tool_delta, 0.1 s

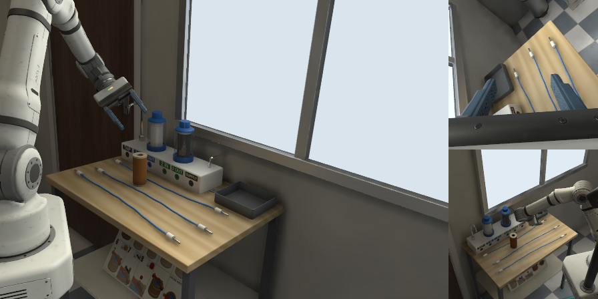R -258 312 1118, 68 62 -40, -73 54 -41, 76. Camera 616, 3 33 94, 100 -8 0

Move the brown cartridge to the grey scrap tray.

R474505498491491514500
